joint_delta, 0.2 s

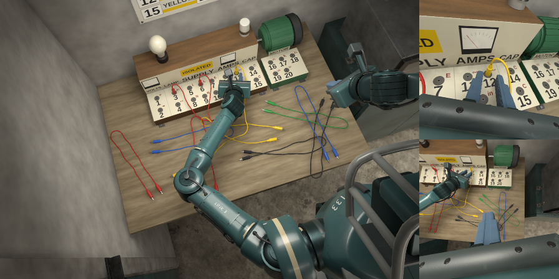R joints 150 25 -105 109 -67 75 63, 401 -41 1260, 53 8 -84, 26 -96 7, 0. L joints 73 35 -88 80 -143 31 50, 685 124 941, 78 -32 -54, -38 -93 1, 24. Torso joints 411. Base. Camera 80 329 2051, 34 -3 -94, -30 -95 -8

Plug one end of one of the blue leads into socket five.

R500500500500500500500501 L571573486612627595442504 B500500500
